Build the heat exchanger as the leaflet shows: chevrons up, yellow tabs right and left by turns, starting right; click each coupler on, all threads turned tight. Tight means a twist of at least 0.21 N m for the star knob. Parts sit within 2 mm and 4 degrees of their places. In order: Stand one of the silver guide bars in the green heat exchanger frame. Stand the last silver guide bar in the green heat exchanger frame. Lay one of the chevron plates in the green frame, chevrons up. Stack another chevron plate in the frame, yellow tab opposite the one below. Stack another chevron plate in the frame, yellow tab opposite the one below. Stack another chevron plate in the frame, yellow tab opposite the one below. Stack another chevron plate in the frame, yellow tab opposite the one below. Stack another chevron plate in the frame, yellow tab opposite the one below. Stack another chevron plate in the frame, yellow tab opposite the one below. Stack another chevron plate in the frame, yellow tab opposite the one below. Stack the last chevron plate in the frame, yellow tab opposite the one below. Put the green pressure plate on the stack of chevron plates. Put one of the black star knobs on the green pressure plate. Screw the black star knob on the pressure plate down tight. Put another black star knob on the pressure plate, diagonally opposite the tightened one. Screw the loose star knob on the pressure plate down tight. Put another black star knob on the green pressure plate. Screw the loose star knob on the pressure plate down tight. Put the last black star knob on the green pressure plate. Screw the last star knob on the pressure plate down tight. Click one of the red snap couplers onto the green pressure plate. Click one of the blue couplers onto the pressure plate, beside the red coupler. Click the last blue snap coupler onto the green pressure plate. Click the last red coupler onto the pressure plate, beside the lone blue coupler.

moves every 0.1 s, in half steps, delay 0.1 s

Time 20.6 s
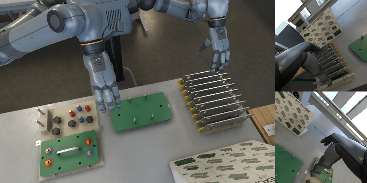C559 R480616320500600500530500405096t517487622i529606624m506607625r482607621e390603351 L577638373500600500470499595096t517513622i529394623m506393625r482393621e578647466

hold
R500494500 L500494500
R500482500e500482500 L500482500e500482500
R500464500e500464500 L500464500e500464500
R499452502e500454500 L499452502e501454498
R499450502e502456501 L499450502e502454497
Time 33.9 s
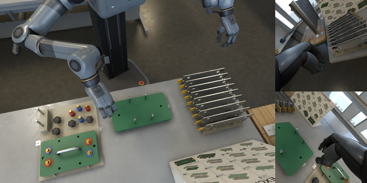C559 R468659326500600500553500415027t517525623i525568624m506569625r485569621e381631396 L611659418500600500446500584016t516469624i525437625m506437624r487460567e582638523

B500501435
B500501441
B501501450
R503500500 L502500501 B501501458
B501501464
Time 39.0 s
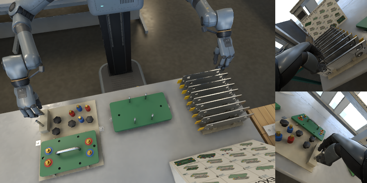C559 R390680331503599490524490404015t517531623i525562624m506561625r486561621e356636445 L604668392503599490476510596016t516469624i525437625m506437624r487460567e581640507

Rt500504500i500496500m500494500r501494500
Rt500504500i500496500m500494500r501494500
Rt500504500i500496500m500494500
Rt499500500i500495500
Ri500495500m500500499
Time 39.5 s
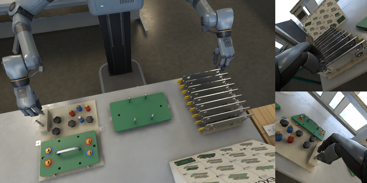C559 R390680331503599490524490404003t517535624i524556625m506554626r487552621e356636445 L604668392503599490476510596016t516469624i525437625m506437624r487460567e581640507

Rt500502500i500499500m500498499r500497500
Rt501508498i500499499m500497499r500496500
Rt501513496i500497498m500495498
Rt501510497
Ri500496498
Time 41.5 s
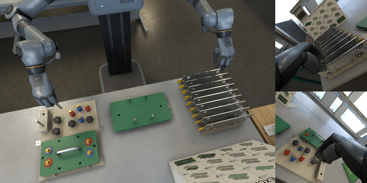C559 R417662334502600491525490404000t517538623i524553623m506554626r487548621e357634436 L604668392503599490476510596016t516469624i525437625m506437624r487460567e581640507

R608498508
R608498508
R607500510
R607500510
R608500508
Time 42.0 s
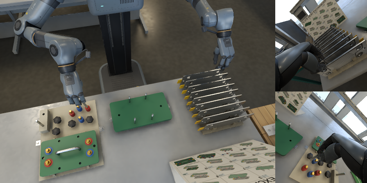C559 R445662337502600491525490404000t517538623i524553623m506554626r487548621e368641421 L604668392503599490476510596016t516469624i525437625m506437624r487460567e581640507

R608498508i500496499m500492496
R606498509
R606500509e577512450
R607500510e580506452
R607498510
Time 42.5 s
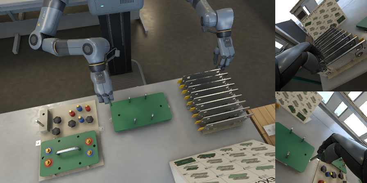C559 R474662339502600491525491404000t517538623i524553624m506554626r487548621e388647406 L604668392503599490476510596016t516469624i525437625m506437624r487460567e581640507

R607498510
R608500508
R606500509
R606500509
R606506512498500499500e588484483
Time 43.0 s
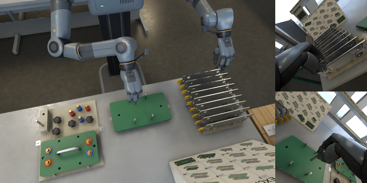C559 R503662341502600491525491404000t517538623i524553624m506554626r487548621e412647396 L604668392503599490476510596016t516469624i525437625m506437624r487460567e581640507

R604516515e583484489
R592526516
R578532519e560490503
R556528515e540484497
R533518509e520484493
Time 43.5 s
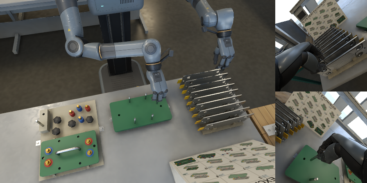C559 R528668345502600491525490404000t517538623i524553624m506554626r487548621e433644394 L604668392503599490476510596016t516469624i525437625m506437624r487460567e581640507

R514510505e508490493
Rt500510497i500498499
R500500500t500508498i500499500
hold
Ri500498499
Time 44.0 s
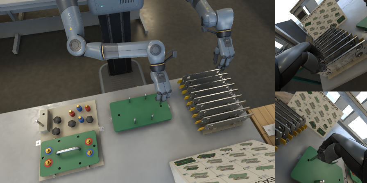C559 R531670345503600490525490404000t517538624i524553624m506554626r487548621e436641393 L604668392503599490476510596016t516469624i525437625m506437624r487460567e581640507

hold
hold
hold
R507510500497500500500
R513520500494500501500
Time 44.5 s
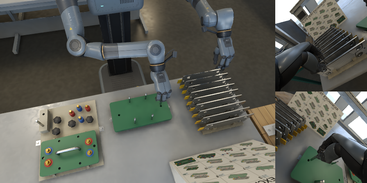C559 R531670345503599490525490404000t518537624i524553624m506553626r487548621e436641393 L604668392503599490476510596016t516469624i525437625m506437624r487460567e581640507

R512520501
R503514500
R499512502
R497510500
R500510500
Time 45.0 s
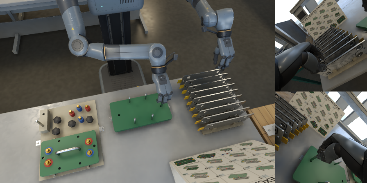C559 R533675345502599488525488404000t518537624i524553624m506553626r487548621e437642394 L604668392503599490476510596016t516469624i525437625m506437624r487460567e581640507

R500510500
R500506500
hold
hold
R500506500
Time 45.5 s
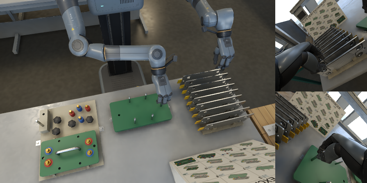C559 R533677345502599488525488404000t518537624i524553624m506553626r487548621e437643395 L604668392503599490476510596016t516469624i525437625m506437624r487460567e581640507

R500512500
R499514502
R499510502t499506498i500499500m500494497
R500506500t500502499m500498499
Rt500499500i500501500m500501500r500501500
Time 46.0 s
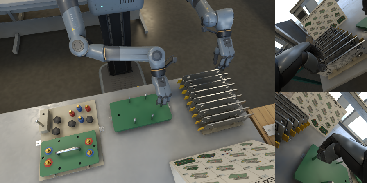C559 R533679345502599488525488404000t518537624i524554624m506553626r487548621e437644395 L604668392503599490476510596016t516469624i525437625m506437624r487460567e581640507

Rt500499500m500501500r500502500
Rt500498500i500502500m500502500r500503500
Rt500497500i500503500m500503500r500503500
Rt500494500i501507500m500508500r499507500
Rt499490500i501513500m500512499r498517500
Rt499492500m500511499r499516500
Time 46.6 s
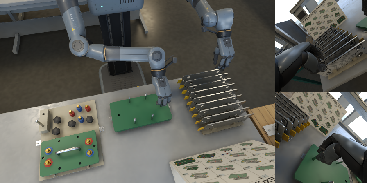C559 R533679345502599488525488404008t518533624i524557624m506558626r487553621e437644395 L604668392503599490476510596016t516469624i525437625m506437624r487460567e581640507

Ri501506501
Rm500502500
hold
hold
hold
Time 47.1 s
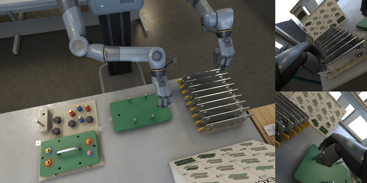C559 R533679345502599488525488404027t517525624i525568625m506569625r485569621e437644395 L604668392503599490476510596016t516469624i525437625m506437624r487460567e581640507

R500498500
R500482500
R496460499
R481444496
R460442493e467488481
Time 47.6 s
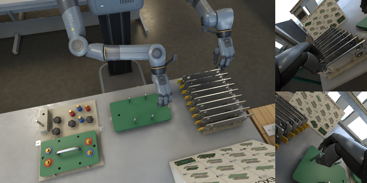C559 R532674345502599488525488404027t517525624i525568625m506569625r485569621e437643395 L604668392503599490476510596016t516469624i525437625m506437624r487460567e581640507

R431462486
R406486480i500501500
R394498476502500501500
R394500478
R396500480e407502511
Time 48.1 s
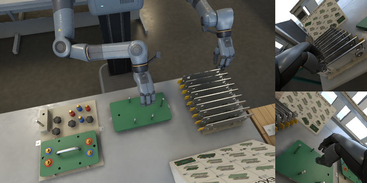C559 R511667341503599488525488404027t517525624i525568625m506569625r485569621e420644393 L604668392503599490476510596016t516469624i525437625m506437624r487460567e581640507

R394500478e408496514
R395500477e410494520
R395500477e414490526
R397500478502500501500e416486530
R396500480e418482534
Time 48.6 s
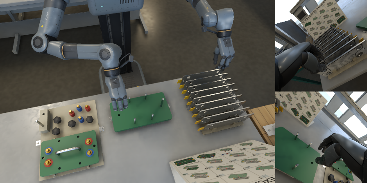C559 R482667335502599488525488404027t517525624i525569625m506569625r485569621e395643398 L604668392503599490476510596016t516469624i525437625m506437624r487460567e581640507

R394500478e421478536
R394498478503502500500e424474538
R394498478e429470539
R395500477e432466541
R394500478
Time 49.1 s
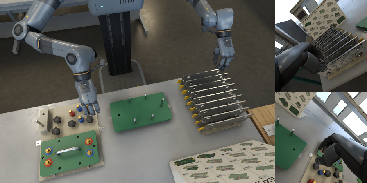C559 R454667330502599490525489404027t517525624i525569625m506569625r485569621e374637408 L604668392503599490476510596016t516469624i525437625m506437624r487460567e581640507

R394498478
R394498478
R394500478
R394500478
R395500477502500501500
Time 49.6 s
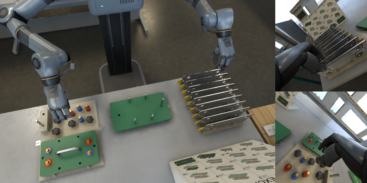C559 R426667324502599490525489404027t517525624i525569625m506569625r485569621e359626420 L604668392503599490476510596016t516469624i525437625m506437624r487460567e581640507

R397502478
R397506478e478456523
R408512479e484464518
R426514482
R451514489
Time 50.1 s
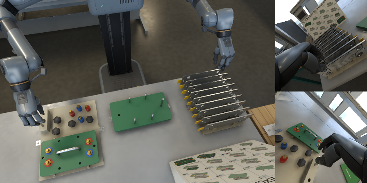C559 R399668318502600490525490404027t517525624i525569625m506569625r485569621e352615427 L604668392503599490476510596016t516469624i525437625m506437624r487460567e581640507

R470508493
hold
hold
R500500500
hold
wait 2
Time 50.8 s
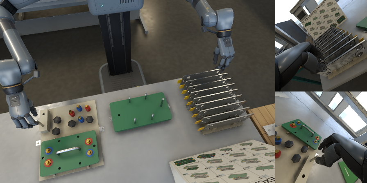C559 R394670317502600490525490404027t517525624i525569625m506569625r485569621e352614428 L604668392503599490476510596016t516469624i525437625m506437624r487460567e581640507

hold
R499508502
R499518502
R499524502
R500526500
R502530501501500498500
R502528501
